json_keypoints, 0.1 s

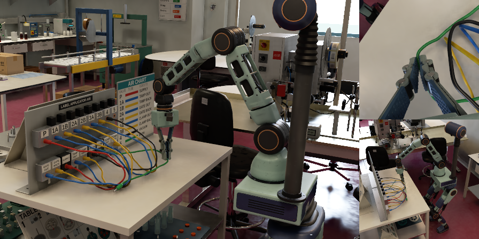R 468 -57 67, -10 6 -99, 55 83 0, 5. Base. Camera -333 1477 678, 42 -87 -26, -89 -44 3
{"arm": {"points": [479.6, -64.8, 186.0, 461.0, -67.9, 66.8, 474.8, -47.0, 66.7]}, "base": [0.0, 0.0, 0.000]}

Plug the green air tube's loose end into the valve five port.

{"arm": {"points": [501.3, -96.2, 197.4, 479.8, -96.7, 78.9, 489.8, -79.4, 78.7]}}
